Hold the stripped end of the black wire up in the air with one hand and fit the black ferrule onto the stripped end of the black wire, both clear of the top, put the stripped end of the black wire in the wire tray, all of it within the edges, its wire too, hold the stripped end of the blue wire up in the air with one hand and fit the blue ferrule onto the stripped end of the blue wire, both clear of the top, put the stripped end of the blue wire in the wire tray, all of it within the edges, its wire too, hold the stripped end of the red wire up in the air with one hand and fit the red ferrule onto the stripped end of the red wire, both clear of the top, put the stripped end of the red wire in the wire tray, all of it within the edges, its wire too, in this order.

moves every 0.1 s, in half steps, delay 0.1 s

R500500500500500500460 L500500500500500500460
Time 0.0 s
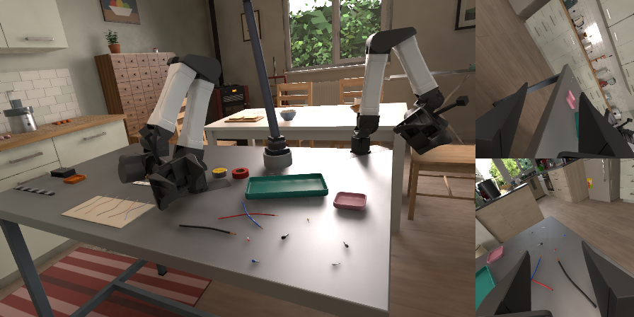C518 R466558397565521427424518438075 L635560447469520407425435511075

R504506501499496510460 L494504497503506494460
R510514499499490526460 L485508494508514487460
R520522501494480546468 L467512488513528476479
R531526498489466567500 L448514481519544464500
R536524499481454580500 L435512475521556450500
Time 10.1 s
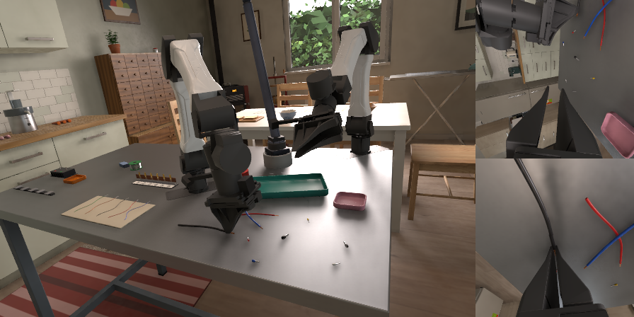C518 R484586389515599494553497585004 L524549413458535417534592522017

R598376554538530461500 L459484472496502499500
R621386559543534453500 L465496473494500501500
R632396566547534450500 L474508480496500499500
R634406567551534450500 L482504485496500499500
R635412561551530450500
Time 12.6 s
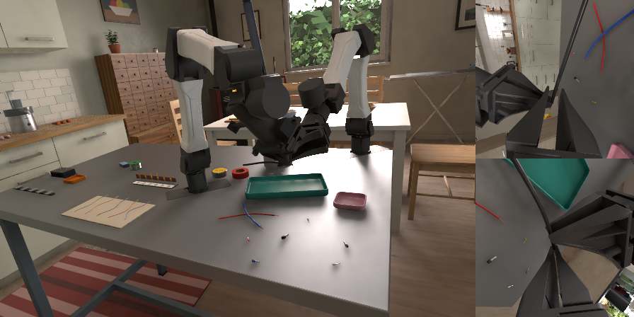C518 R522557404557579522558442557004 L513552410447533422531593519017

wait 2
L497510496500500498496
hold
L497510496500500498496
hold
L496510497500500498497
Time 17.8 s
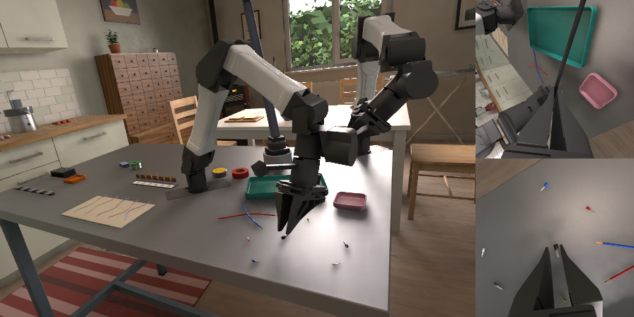C518 R513583377474592473429501570017 L554553421424565497562571468004

R512532504508498499500
R512528504
R506526503506498501500
R499526504505500505500
R497526504
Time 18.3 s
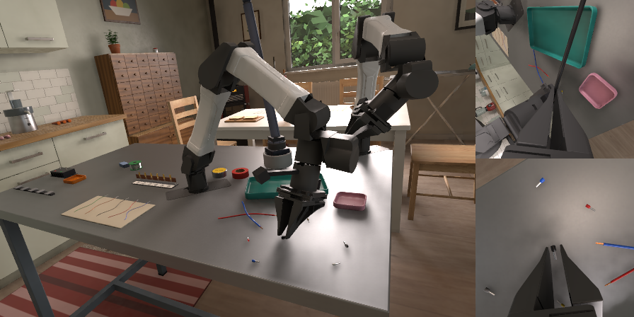C518 R513586378472593475429497571017 L554553421424565497562571468004

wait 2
R499526504505500505496
hold
R499526504505500505496
hold
R497526506505500505497
hold
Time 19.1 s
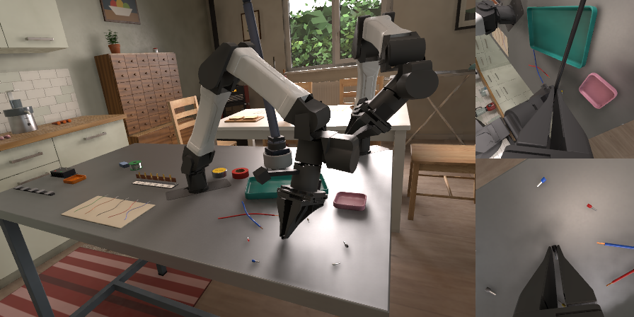C518 R513586377472593475429498571009 L554553421424565497562571468004

hold
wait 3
R492492511506506501500 L491494495505504505500
R490458515505514495500 L480490495507506507500
R493432523502530484500 L477488491507508507500
R504408527498548469500 L479490491
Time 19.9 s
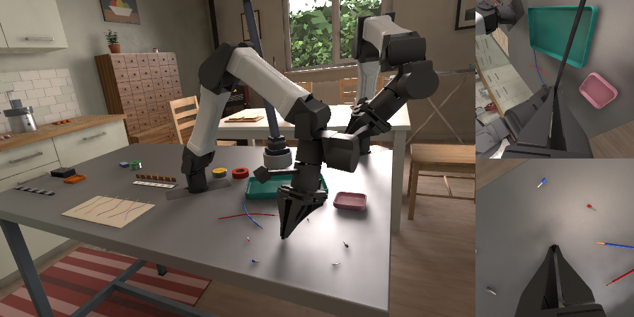C518 R513585377471593475430497571006 L554553421424565498562572468004

R526402520489568446500 L483494494
R540410516483584429500 L486498498503506504500
R537436523488592426500
R530460532498596427500
R536470533502594428500
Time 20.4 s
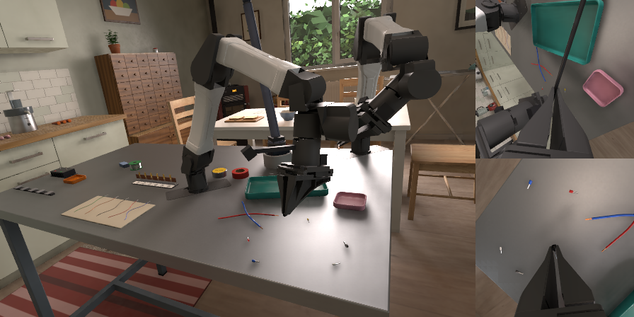C518 R515573381486597478456514589006 L553552419423563499560573468004

R544472532506592428500
R548470531508590428500
R554470532512588429500
R561468528516586427500
R565466525520586428500
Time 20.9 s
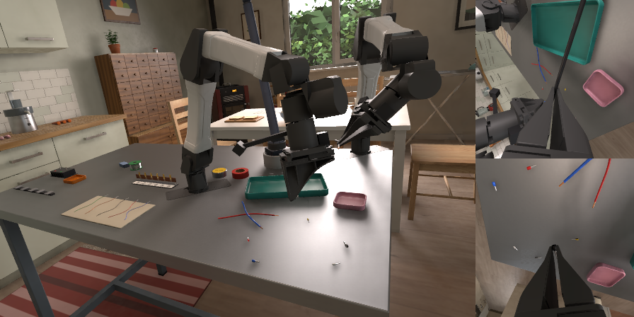C518 R520569385511597480509519598006 L553552419423563499560573468004

R569462523524584427500
R574460520526582427500
R576456520530578425500
R578452517534574426500
R579448515538572424500
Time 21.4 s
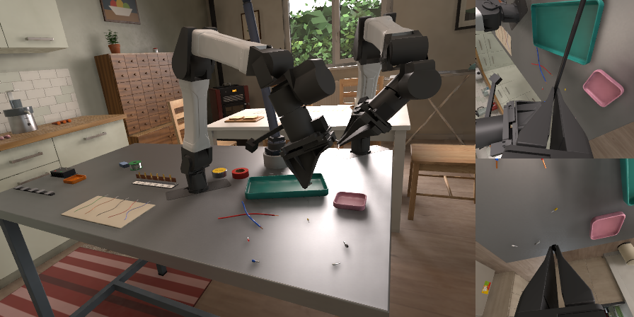C518 R529564390537591481555496584006 L553552419423563499560573468004

R581444511541568423500
R580442509545564423500
R578440508547560424500
R574436506551556424500
R570434507553552422500
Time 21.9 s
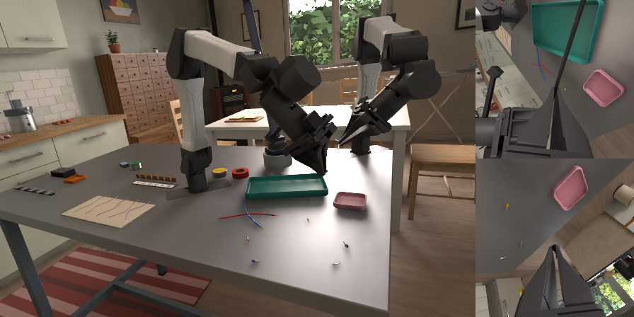C518 R540560393560577481573456553006 L553552419423563499560573468004

R561430508557548425500
R555428509559542425500
R547428512562536428500
R536430517562532430500
R527440528561526440500
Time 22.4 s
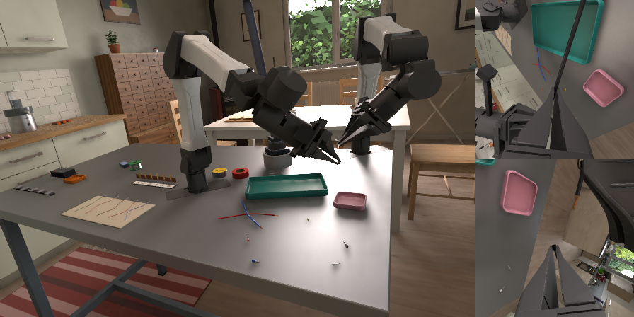C518 R549555395579559484561422513006 L552552419423563499560573468004

R519452539555520449500
R514464542544514461500
R509478542530508474500
R505488535516504486500
R504492531503502494500
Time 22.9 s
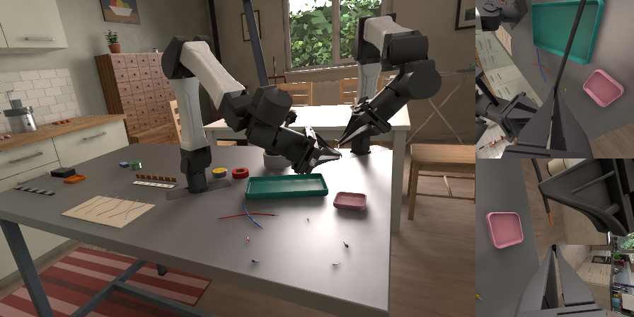C518 R551554401589545488542412479006 L552552419423563499560573468004

R503490525
R502490516
hold
R500492502496502497500
hold
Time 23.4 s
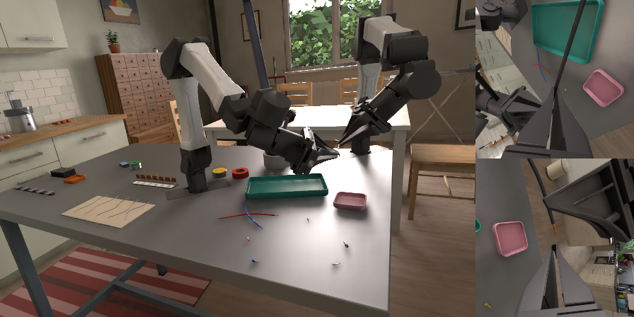C518 R551554404589544490541412477006 L552552419423563499560573468004

hold
R503478521509492491500 L490484517519496507500
R505468539522484485500 L486470528533488509500
R504460549529478482500 L485464536543484512500
R503460551529476482500 L485464534543484510500
R502472533518484488500 L491476521525490507500
R503486510505494495500 L495490505508496503500
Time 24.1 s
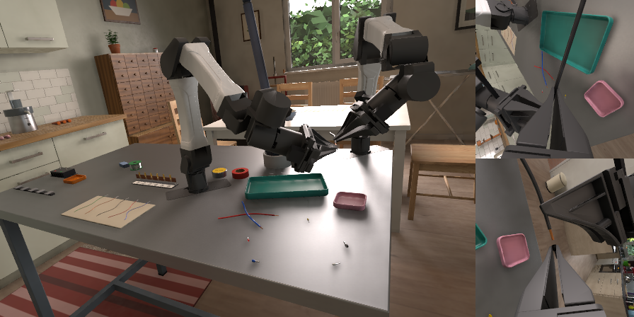C518 R552552409592540500538412471006 L551549422421561503559578481004

R502494500498500498500 L498496498498500500500
R503496496
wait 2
R502492500498498498500 L498494488496496501500
R501490504499496496500 L494492483496494503500
R502492502498498498500 L496494487496496501500
R502494498498500498500 L497494494498498502500
L498494498
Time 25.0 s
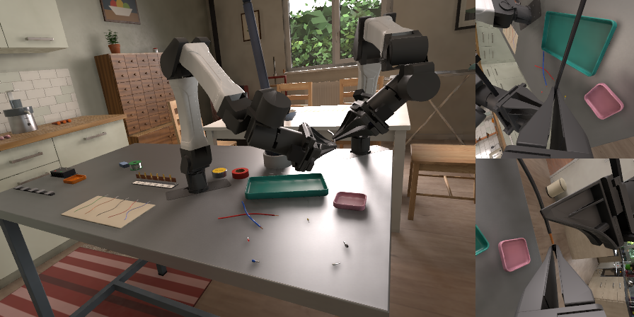C518 R552551409592539502538412470006 L551549422420560503559579483004

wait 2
R503490504503498496500 L495492489500494502500
R503486510507496495500 L492488481500490502500
R503488506504496497500 L494490485500492502500
R502492502501498496500 L497492492500496502500
R502494498 L498494498
R502494498498500498500 L500494498498500502500
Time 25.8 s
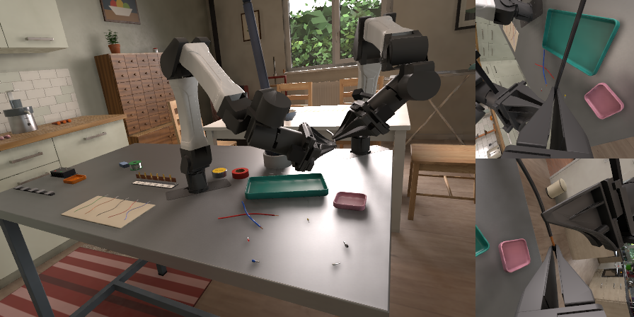C518 R552551410592539503538412470006 L551549421420560502559579486004

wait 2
R505494507498496498500 L499496492496498499500
R508494513498494498500 L500500484494494497500
R509494521500492498500 L501500476492494497500
R512492530501488496500 L502502470488492496500
R511492540503484496500 L503502464486492496500
R510490548505480495500 L504500456482492496500
R508488558507476495500 L503500448478492495500
R507486570511470493500 L504500438472490496500
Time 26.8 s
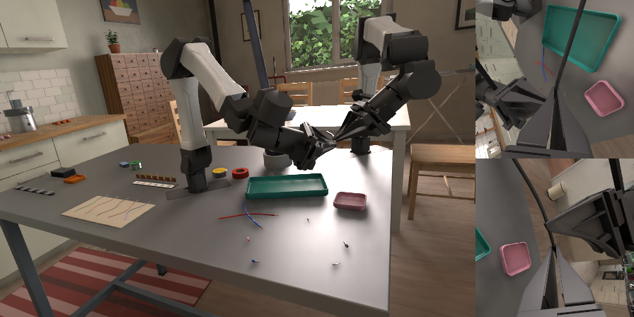C518 R553551412592538505538412471006 L551549419421561499560578486004

R503482581513466492500 L504498428466490497500
R498480587517462492500 L503496420462492499500
R496480590517460490500 L503496416458492498500
R496478592519458491500 L504494414
L504494414456494500500
R495480584517462492500 L502494422460494501500
R499488540507482495500 L499492460480496501500
R503496496498500500500 L498492498498500502500
R503498490496504499500 L497492504502500500500
R503496492498502500500
L500494502500500500500
L500494500
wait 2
R504496497498500498511
hold
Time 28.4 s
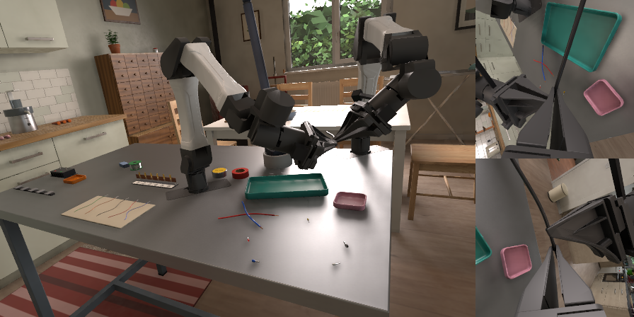C518 R553551413592539506539412471006 L551549419421561499561578487004

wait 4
R491498507500498500500
R476498515502494502500
R461496517499492506500
R444494515494492511500 L500496498
R420504491483498524500 L500502500498502498500
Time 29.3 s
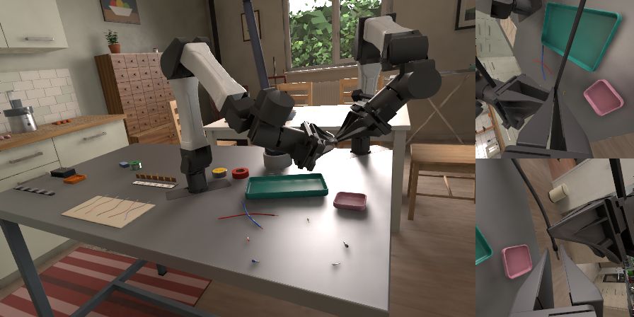C518 R552551413592539507539413471017 L551549419421561499561578487004

R404520467469502538500 L502510500499506494500
R399540442461502553500 L510518503495512489500
R402552420451502564500 L516526504491520481500
R402554416448496570500 L508536503480534471500
R396554419452490572500 L496546503471548462500
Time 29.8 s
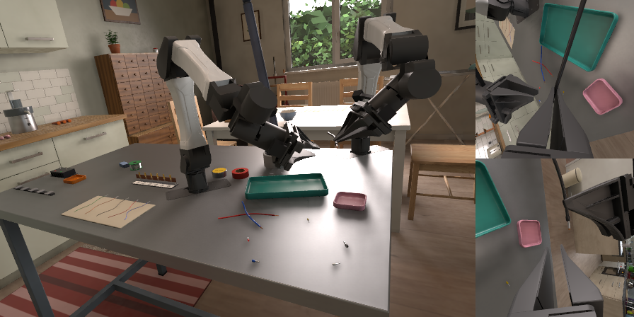C518 R539553406584555498553417482017 L551550420422563500562577484004

R387556426457484577500 L475550507463562457500
R376554433463478580500 L460552509459570456500
R369548440469472583500 L453552506458574456500
R362542447473466581500 L449552505455576458500
R357538452479462582500 L447552503455576460500
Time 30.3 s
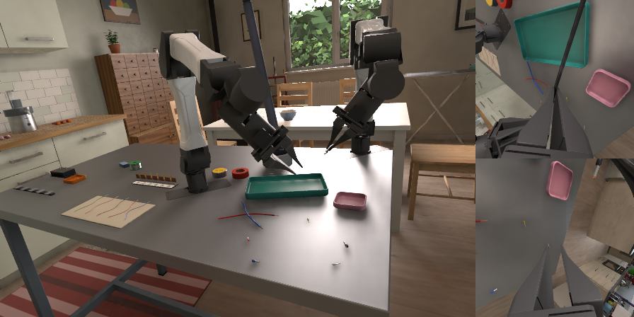C518 R524558391560578482580440507017 L545556420437577508564557449004

R350536460485458583500 L445552503455576462500
R350532462491456582500 L441552502454578464500
R351528464496454578500 L437554502454578464500
R361526467501456571500 L428554498452578467500
R375524469504460563500 L420556495449578471500
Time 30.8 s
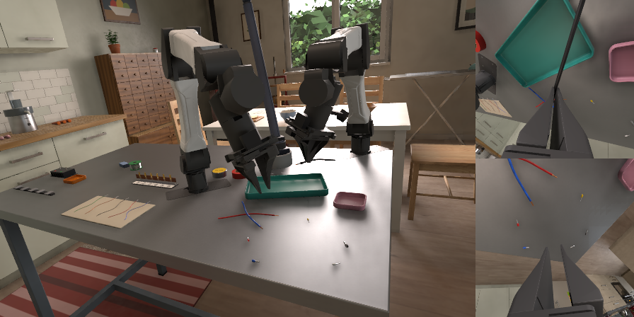C518 R504563381528594480593478529017 L531563422457590509541529413004

R401520474505468549500 L417568501451576471500
R427516476505476535500 L414578507455574474500
R452510481505486523500 L410588510458568480500
R472506484502494512500 L409590514463558487500
R483502488 L429586515475542493500
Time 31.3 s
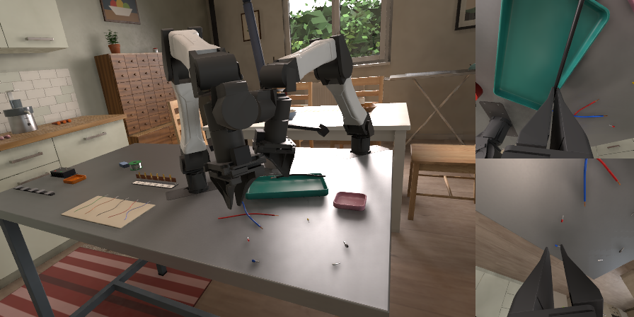C518 R489567376507598484590501544017 L516573428475597504501504400004

R489500490501500504500 L459584517487526494500
L492578517497512492500
L510566513502506488500
L515550508
L510536503501502492500
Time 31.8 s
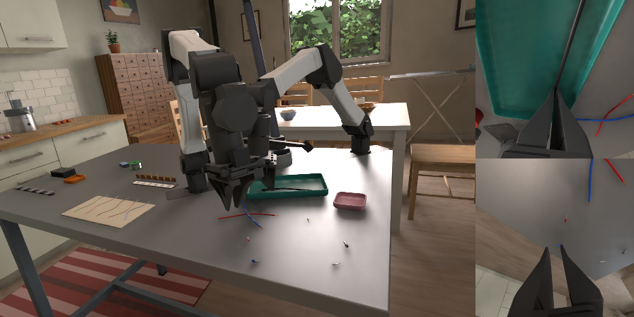C518 R488567376506599484590502544017 L508583433478598501484497401004

hold
hold
L506530501501502494513
hold
hold
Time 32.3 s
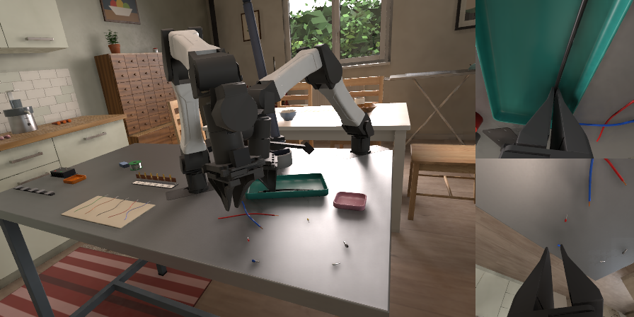C518 R488567376506599484590502544017 L508584433479598501484498401012

hold
L506522501
R495498495500500502500 L510484503502496498500
R499496496498500500500 L511440508504488503500
R500496498 L503406504507474511500
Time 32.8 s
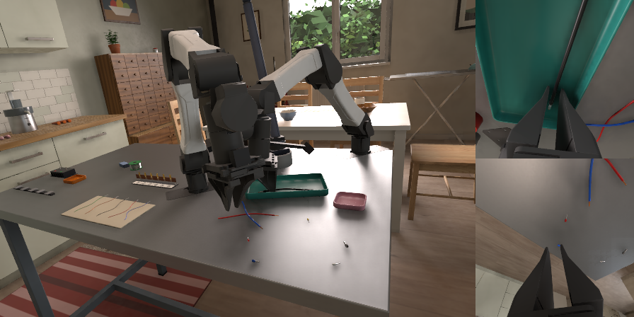C518 R488567376506599484590502544017 L508584433479598501484498401017

L488376498507456521500
L464366479505434539500
L455374462505416553500
R501494496496502499500 L460388452510406560500
R503492496492506499500 L459400444512404564500
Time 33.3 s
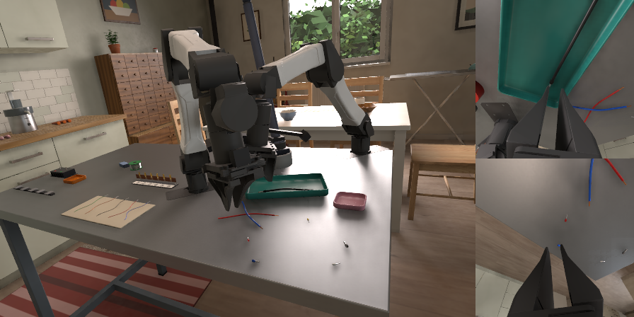C518 R488567376506598484590502545017 L507573432471596498506500400017

R514492500490510499500 L461412444517408567500
R532492504486516496500 L466418449521412565500
R560502518483516494500 L468420451523416568500
R590516532479514491500 L470416452525420570500
R597554543483506492500 L474410450525422572500
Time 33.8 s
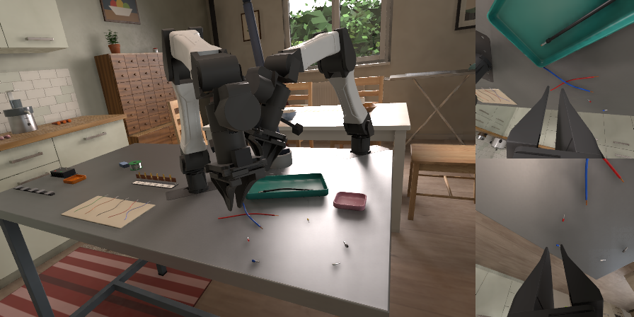C518 R491567377506598482591502541017 L504562422448584483553516417017

R583588545489502494500 L479406449526426576500
R547600539496500499500 L483404449526430578500
R514592530499500504500 L491404450528434578500
R497568520501500506500 L496404453529438581500
R492550513503500506500 L502402456529442581500
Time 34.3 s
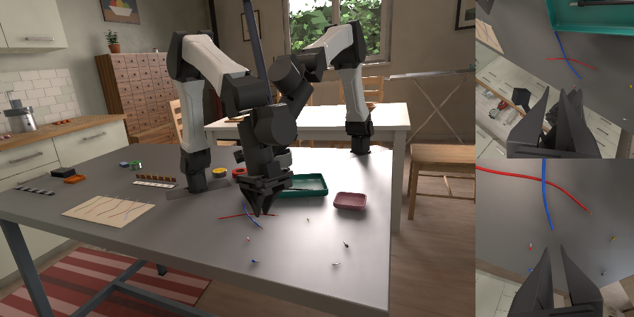C518 R503580388508598482590501544017 L504554415433567468572548450017

R492534511503500506500 L511402461529446583500
R495524509 L521400466529450585500
L530402474527456584500
L537406479525460582500
R497516504501502504500 L542418486524466576500
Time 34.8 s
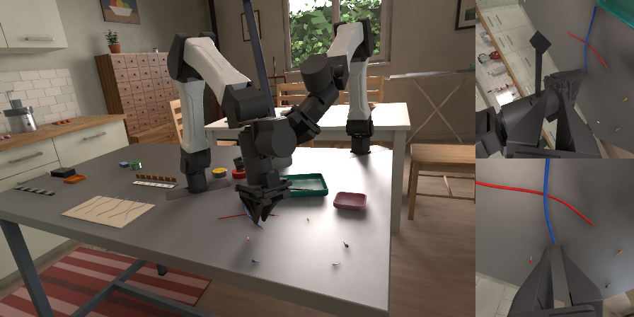C518 R502584390506598483590502544017 L509547409424547455559580485017

L547432494521472565500
L546450500517478553500
L544468506513484538500
L535480509507490523500
L525488511502496512500
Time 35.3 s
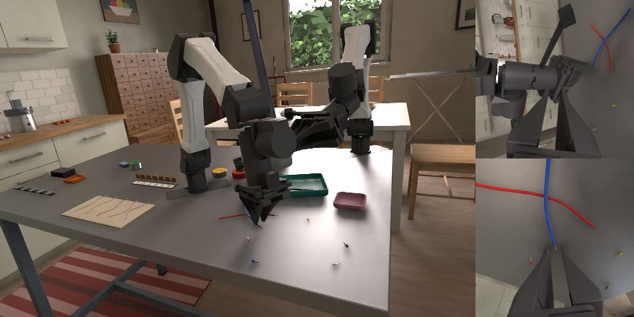C518 R502585390506598483590502544017 L518544407422532445533594508017

L517486510
hold
hold
hold
R504518497502498500500
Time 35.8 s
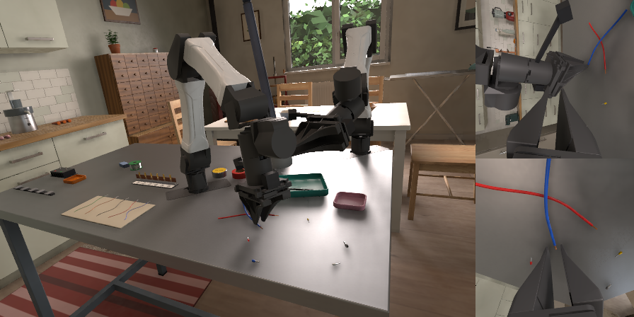C518 R502585390506598483590502544017 L520546408423532445531595511017

R509522493502496498500
R511524491503494496500
R511524491503494496500
R504522497504496501500
R499522504505500505500
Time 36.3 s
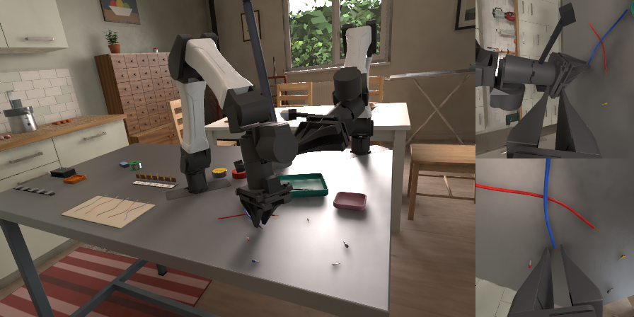C518 R502587390506599485589502545017 L520545408423531445530595511017

R497520506507500505500
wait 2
R497518504505500505496
hold
R497518506506500503496
hold
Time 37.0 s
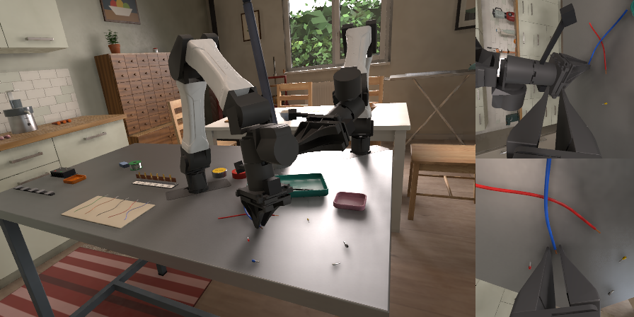C518 R502587390505599485589502545013 L520545408423531445530595511017

R497518506506500503497
hold
R499518506506500503497
hold
hold
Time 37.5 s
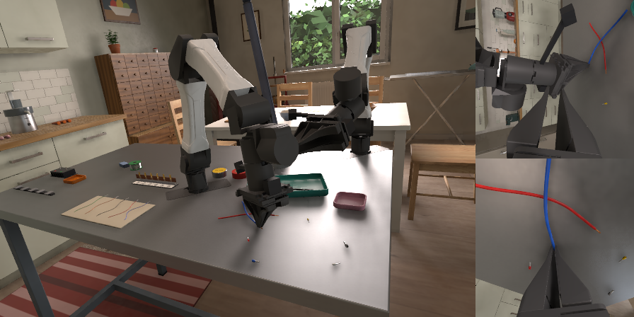C518 R502587390505599485589502545002 L520545408423531445530595511017

hold
R494490513508502501500 L506506501505498493500
R491460521510504499506 L505532495515496482500
R493430533517504496500 L498534484518494474500
R504398543522504489500 L486524470516492472500
R529370538524508471500 L463504457506492483500
R548354535526512455500 L447498457499494494500
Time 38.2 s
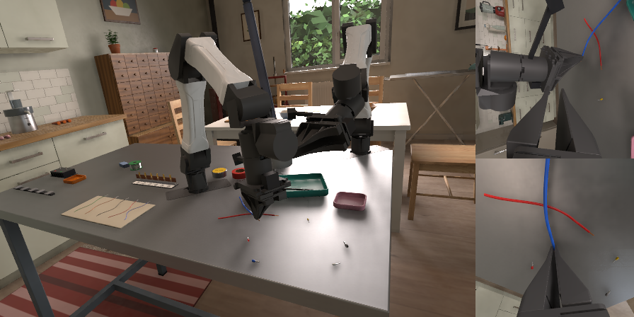C518 R501581393505600492590499545003 L520546406426539445536592517017

R557358528528516441500 L449508473500498500500
R559370524531518436500 L460518484502500500500
R558384518529516433500 L475514489502500500500
R555396511527516435500
R552414503520516438500
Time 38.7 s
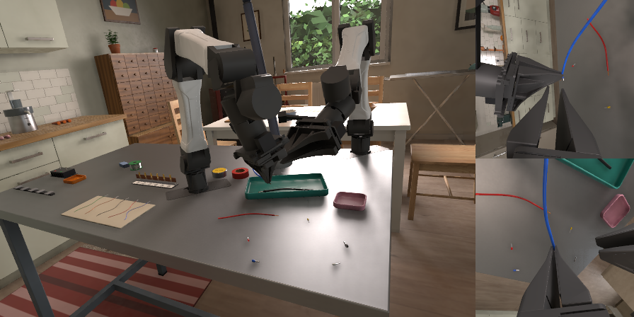C518 R510562394534594502588468536003 L514548403427541446538591517017

R545432496516514444500
R541454497510512455500
R537470497
R526484500501504480500
R515496506499502490500
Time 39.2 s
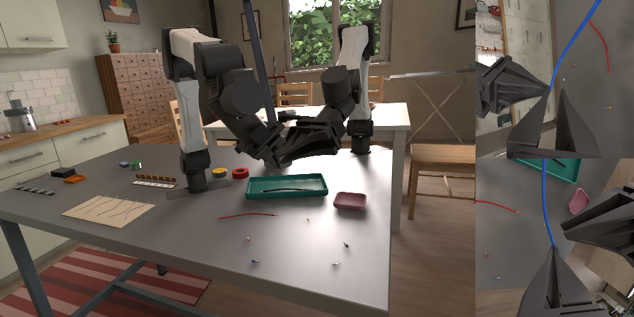C518 R516555394555583507579445526003 L514548403427541446538591517017

R507498509
hold
hold
hold
L481498493499504508500
L476504495500510514500
